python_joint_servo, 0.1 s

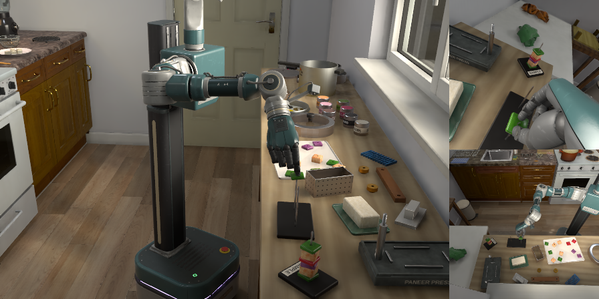R joints 107 56 -102 77 63 -76 90, 678 -400 988, 24 13 -96, 49 -87 0, 2, tips 15 34 125, 16 58 125, 6 44 75, -10 40 66, -22 39 59. Torso joints 587. Base. Camera 1142 -1424 1500, -51 77 -38, 83 56 1
arm.servo_j([1.866, 0.971, -1.772, 1.348, 1.096, -1.323, 1.576])
arm.gripper.move(0.002)
arm.move_thumb(0.015, 0.034, 0.125)
arm.move_index(0.016, 0.058, 0.125)
arm.move_middle(0.006, 0.044, 0.075)
arm.move_ring(-0.010, 0.040, 0.066)
arm.move_little(-0.022, 0.039, 0.059)
torso.move(0.587)
base.move(0.000, 0.000, 0.000)

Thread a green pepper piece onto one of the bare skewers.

arm.servo_j([1.861, 0.972, -1.800, 1.354, 1.097, -1.298, 1.593])
arm.gripper.move(0.004)
arm.move_thumb(0.015, 0.034, 0.124)
arm.move_index(0.015, 0.061, 0.126)
arm.move_little(-0.021, 0.039, 0.059)
